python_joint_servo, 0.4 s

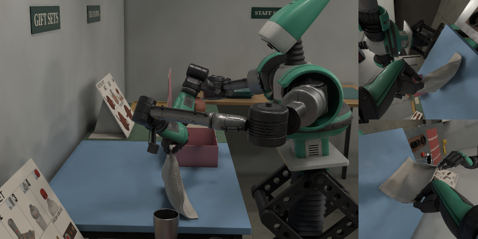R joints 77 35 -65 121 66 -80 -28, 445 -5 214, 51 -19 -84, -8 96 -27, 0, tips 14 39 125, 18 51 126, 6 45 63, -10 43 56, -22 42 51. L joints 89 62 -82 88 140 -97 -154, 447 210 214, 18 -68 -72, 97 22 3, 0, tips 16 -38 125, 17 -53 126, 6 -44 65, -10 -42 58, -21 -41 53. Torso joints 244. Base. Camera 408 1597 644, 1 -97 -23, -100 -2 2
right.servo_j([1.350, 0.614, -1.133, 2.113, 1.143, -1.400, -0.496])
right.gripper.move(0.000)
right.move_thumb(0.014, 0.039, 0.125)
right.move_index(0.018, 0.051, 0.126)
right.move_middle(0.006, 0.045, 0.063)
right.move_ring(-0.010, 0.043, 0.056)
right.move_little(-0.022, 0.042, 0.051)
left.servo_j([1.559, 1.086, -1.429, 1.529, 2.441, -1.700, -2.689])
left.gripper.move(0.000)
left.move_thumb(0.016, -0.038, 0.125)
left.move_index(0.017, -0.053, 0.126)
left.move_middle(0.006, -0.044, 0.065)
left.move_ring(-0.010, -0.042, 0.058)
left.move_little(-0.021, -0.041, 0.053)
torso.move(0.244)
base.move(0.000, 0.000, 0.000)

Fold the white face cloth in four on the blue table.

right.servo_j([1.282, 0.558, -1.199, 1.830, 1.085, -1.224, -0.702])
right.move_thumb(0.017, 0.057, 0.119)
right.move_index(0.020, 0.037, 0.120)
right.move_ring(-0.011, 0.043, 0.055)
right.move_little(-0.021, 0.041, 0.051)
left.servo_j([1.526, 0.818, -1.477, 1.141, 2.302, -1.702, -2.699])
left.move_thumb(0.017, -0.054, 0.120)
left.move_index(0.020, -0.036, 0.120)
left.move_middle(0.006, -0.045, 0.063)
left.move_ring(-0.011, -0.043, 0.056)
left.move_little(-0.021, -0.042, 0.051)
torso.move(0.245)
